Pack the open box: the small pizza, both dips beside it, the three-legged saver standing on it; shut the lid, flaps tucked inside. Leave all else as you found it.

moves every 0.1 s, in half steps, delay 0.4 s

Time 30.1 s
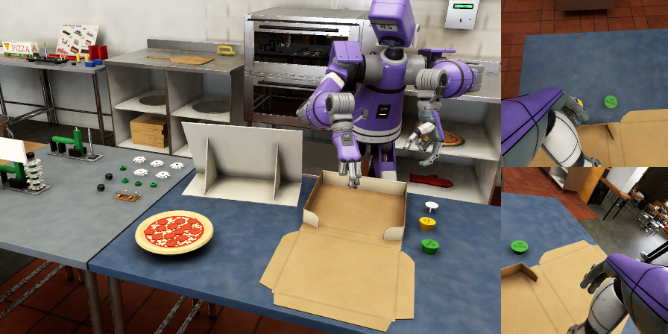C524 R575638549503599510510510401060t515510624i524584625m506584625r490540566e558614636 L624621553438572470423436502060t515491624i524415625m506415625r490460566e684578623

R518498501506506493500e500484494
R529496501508508492500e500478492
R534498505513512489500e503476490
R538496506516518486500e503468488
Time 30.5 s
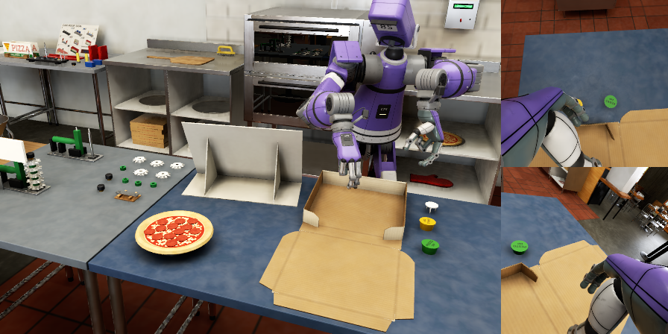C524 R575638549503599510510510401060t515510624i524584625m506584625r490540566e558614636 L624621553438573470423436503060t515491624i524415625m506415625r490460566e684578623

R537498508518522486500e501464488
R532498511520528487500e502460486
R526496513524534486500e501454490
R515494512526542486500e501446490
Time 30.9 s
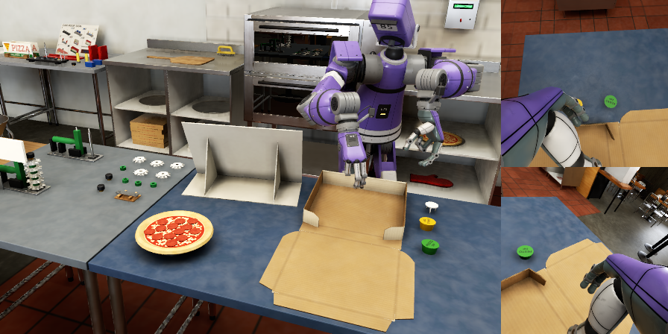C524 R581638550510598517504516401060t515510624i524584625m506584625r490540566e558610635 L624621553438573470423436503060t515491624i524415625m506415625r490460566e684578623

R503494511526546488500e500448494
R491490510525552490500e499448496
R479486509525558492500e498446499
R467480508522564494500e495446503
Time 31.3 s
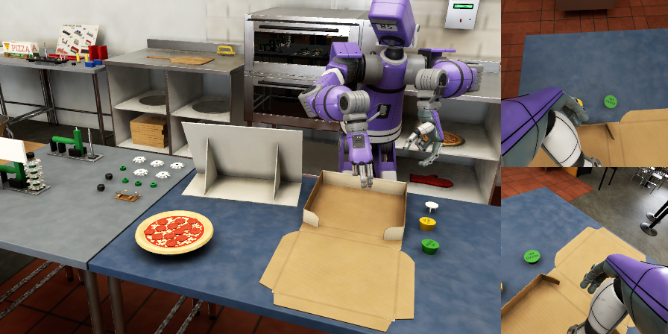C524 R588638553522594527489530405060t515510624i524584625m506584625r490540566e558601632 L624621553438573470423436503060t515491624i524415625m506415625r490460566e684578623

R457476505520566495500e497448505
R451474504518564494500e498452506
R450472501514562495500e496458509
R446470500511560497500e496462509
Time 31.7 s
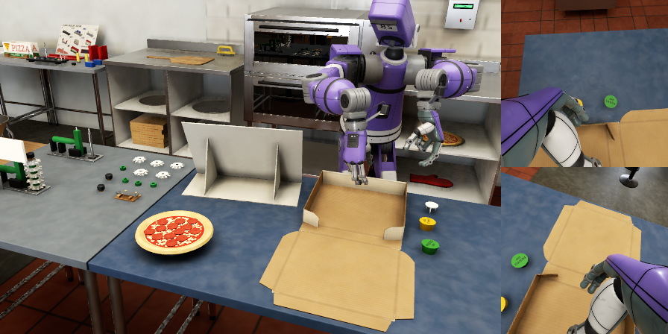C524 R588635555544584532455551427060t515510624i524584625m506584625r490540566e558589631 L624621553438573470423436503060t515491624i524415625m506415625r490460566e684578623

R448468503509554498500e496464509
R454470502504548499500e494466507
R460474502502540499500e494470509
R468482502502530499500e497480505
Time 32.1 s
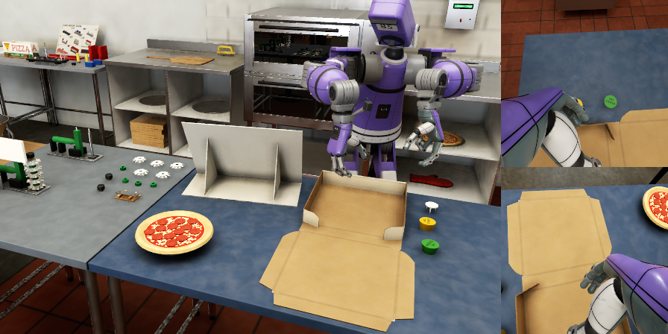C524 R578629556560578516430562464060t515510624i524584625m506584625r490540566e557579632 L624621553438573470423436503060t515491624i524415625m506415625r490460566e684578623

R479486501502520499500
R490492499502510501500
hold
hold
